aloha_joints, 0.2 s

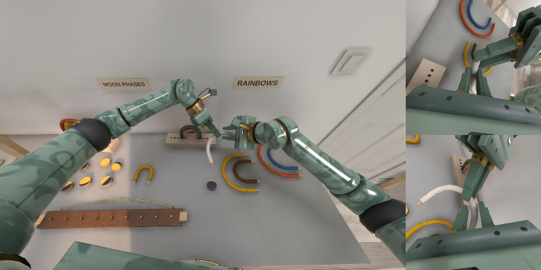R joints 53 31 -53 112 -154 70 -61, 535 -25 162, 49 60 -63, 77 3 64, 26. L joints 75 23 -66 78 -107 88 -46, 535 12 157, -13 -64 -76, -89 -26 38, 14. Torso joints 298. Base. Camera 160 12 552, 67 10 -74, 15 -99 0
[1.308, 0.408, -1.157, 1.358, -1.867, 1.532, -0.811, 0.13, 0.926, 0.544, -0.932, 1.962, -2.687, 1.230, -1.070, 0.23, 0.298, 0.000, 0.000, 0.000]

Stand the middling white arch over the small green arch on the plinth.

[1.308, 0.408, -1.157, 1.358, -1.867, 1.532, -0.810, 0.00, 0.928, 0.558, -0.927, 1.983, -2.681, 1.240, -1.066, 0.23, 0.298, 0.000, 0.000, 0.000]
